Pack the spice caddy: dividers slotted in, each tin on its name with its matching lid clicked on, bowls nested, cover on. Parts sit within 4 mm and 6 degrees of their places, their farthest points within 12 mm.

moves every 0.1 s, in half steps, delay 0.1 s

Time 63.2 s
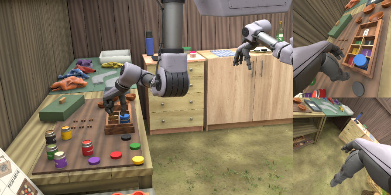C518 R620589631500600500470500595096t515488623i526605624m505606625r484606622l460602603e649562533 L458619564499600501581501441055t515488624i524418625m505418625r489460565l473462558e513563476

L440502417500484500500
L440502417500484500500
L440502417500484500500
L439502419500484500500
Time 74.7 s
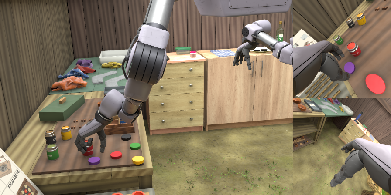C518 R620589631500600500470500595096t515488623i526605624m505606625r484606622l460602603e649562533 L441633505500600500598500482055t515488624i524418625m505418626r489460566l473463559e495540439

L499534502
L500538500
L500534500
L500526500t500498500i500502500m500502500
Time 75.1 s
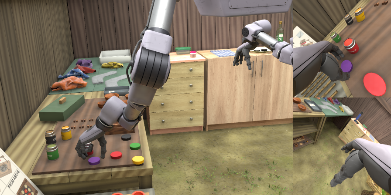C518 R620589631500600500470500595096t515488623i526605624m505606625r484606622l460602603e649562533 L441641506500600500598500482055t515488624i524418625m505418626r489460566l473463559e498545443

L500514500t500495500i500505500m500505500
L500506500m500505500
L500502500t500495500i500505500m500506500
Lt500496500i500505500m500506500
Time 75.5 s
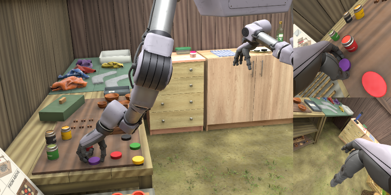C518 R620589631500600500470500595096t515488623i526605624m505606625r484606622l460602603e649562533 L441643506500600500598500482045t515483625i523423625m505424626r489460566l473463559e499546445

Lt500496500i500505500m500506500
Lt500496500i499505500m500506500
Lt501493499m500504499
Lt502476494i499511497m500510496r500500498l500499498
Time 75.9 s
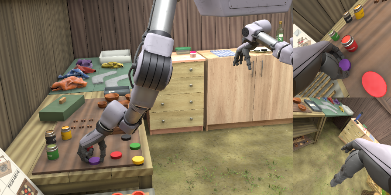C518 R620589631500600500470500595096t515488623i526605624m505606625r484606622l460602603e649562533 L441643505500600500598500482040t515482625i523427626m505428626r489460566l473463559e499546445

L500498500t504461486i499518494m500517492r500500497l500500497
L500484500t504457483i498521493m500520491
L500466500t504457483i498523494m500521492r500500497l500500498
L499438502t505458483i498523493r500500497l500500498
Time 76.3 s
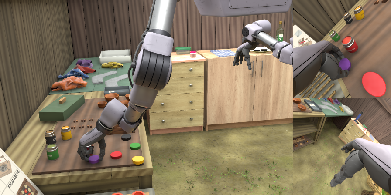C518 R620589631500600500470500595096t515488623i526605624m505606625r484606622l460602603e649562533 L441640506500600500598500482036t514479624i523428625m505429625r489460563l473463556e498545444

L502418509500502500500l500500498
L509416532500506500500r500500497l500500498
L516428557500510500500
L523456582500514500500m500522491r500499497l500499498
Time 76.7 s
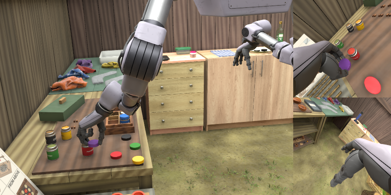C518 R620589631500600500470500595096t515488623i526605624m505606625r484606622l460602603e649562533 L443622512500600500597500478035t513479624i523428625m505429625r489460559l473462554e492537437

L527480596500518500500
L530494601500518500500
L529496603500518500500t507458483r500499499l500499499
L527496602500518500500
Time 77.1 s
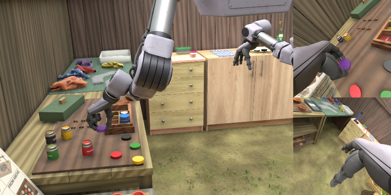C518 R620589631500600500470500595096t515488623i526605624m505606625r484606622l460602603e649562533 L449619533500600500594500465035t514479624i523428625m505429625r488458557l473461552e502551450

L528496600502518501500
L528496600502518501500
L529496603500518500500
L529496603500518500500
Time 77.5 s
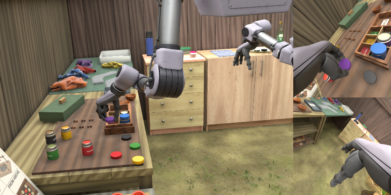C518 R620589631500600500470500595096t515488623i526605624m505606625r484606622l460602603e649562533 L455619552500600500589500454035t515479624i523428625m505429625r488458557l472461552e509559464

L528496600500518500500
L528496600500518500500
L526496600502518501500
L528496600502518501500
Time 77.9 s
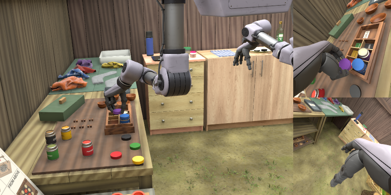C518 R620589631500600500470500595096t515488623i526605624m505606625r484606622l460602603e649562533 L462618576499600500581500441035t515479624i523428625m505429625r488458557l472461552e518565489

L525498589500516500500
L519506562500510500500
L510514535500506500500
L505514512
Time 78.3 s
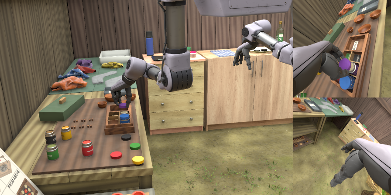C518 R620589631500600500470500595096t515488623i526605624m505606625r484606622l460602603e649562533 L466619590499600500576500435035t515479624i523428625m505429625r488458557l472461551e521565502

L499506504
hold
hold
hold
L499508498501500498500
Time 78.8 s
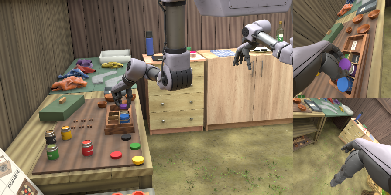C518 R620589631500600500470500595096t515488623i526605624m505606625r484606622l460602603e649562533 L466620591499600500576500435035t515479624i523428625m505429625r488458557l472461551e521565502

L497516497
L497522495501500498500
L497520495503498497500
L499518498
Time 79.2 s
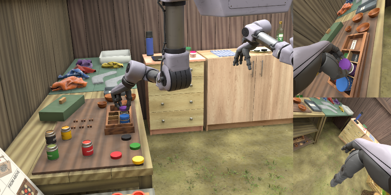C518 R620589631500600500470500595096t515488623i526605624m505606625r484606622l460602603e649562533 L466623590501600500576500435035t515479624i523428625m505429625r488458557l472461551e520565501

L500514500500500500500
L501512502
L500512500
L501516496
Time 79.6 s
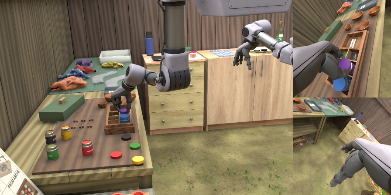C518 R620589631500600500470500595096t515488623i526605624m505606625r484606622l460602603e649562533 L466626590501600501576500435035t515479624i523428625m505429625r488458557l472461551e519565502

L503518497
L506520495
L507526492m500520492r500499499l500499499
L507524492
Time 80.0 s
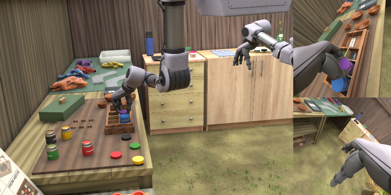C518 R620589631500600500470500595096t515488623i526605624m505606625r484606622l460602603e649562533 L466628590501600502576501435035t515479624i523428625m505430625r488458556l472461551e519565501

hold
hold
L504510495
L501500498500500500500
L500496500
